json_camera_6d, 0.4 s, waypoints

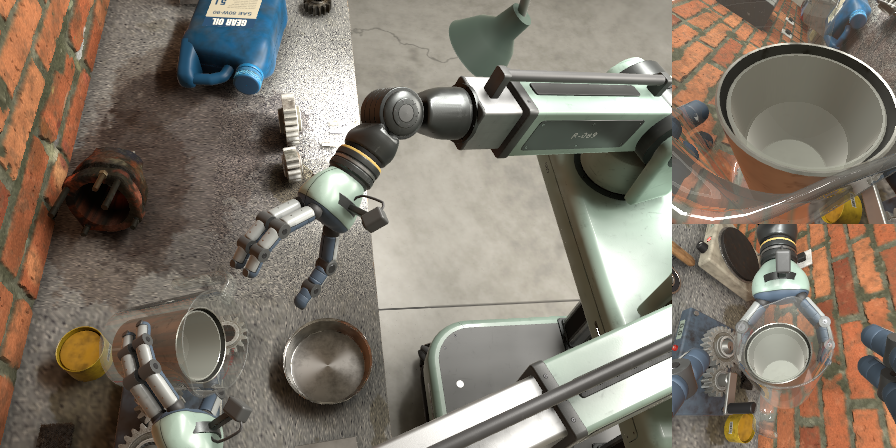R -68 66 694, -56 82 -12, -46 -43 -78, 102, tips 0 -60 145, 12 59 147, -12 59 147. L -200 155 726, -34 -74 58, 49 39 78, 102, tips 0 62 145, 12 -58 147, -12 -57 147. Camera 996, 0 -54 -84
{"right": {"position": [-0.068, 0.066, 0.694], "rotation": [0.689, 0.376, -0.620, -0.463, -0.429, -0.775], "gripper": 0.102, "thumb": [0.000, -0.060, 0.145], "index": [0.012, 0.059, 0.147], "middle": [-0.012, 0.059, 0.147]}, "left": {"position": [-0.200, 0.155, 0.726], "rotation": [0.806, -0.547, -0.227, 0.486, 0.393, 0.781], "gripper": 0.102, "thumb": [0.000, 0.062, 0.145], "index": [0.012, -0.058, 0.147], "middle": [-0.012, -0.057, 0.147]}}

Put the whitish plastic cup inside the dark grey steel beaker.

{"right": {"position": [-0.035, 0.002, 0.687], "rotation": [0.689, 0.375, -0.620, -0.464, -0.429, -0.775], "gripper": 0.102, "thumb": [0.000, -0.060, 0.146], "index": [0.012, 0.059, 0.147], "middle": [-0.012, 0.059, 0.147]}, "left": {"position": [-0.160, 0.159, 0.761], "rotation": [0.653, -0.671, -0.351, 0.665, 0.286, 0.690], "gripper": 0.088, "thumb": [0.000, 0.028, 0.145], "index": [0.012, -0.035, 0.147], "middle": [-0.012, -0.036, 0.147]}}
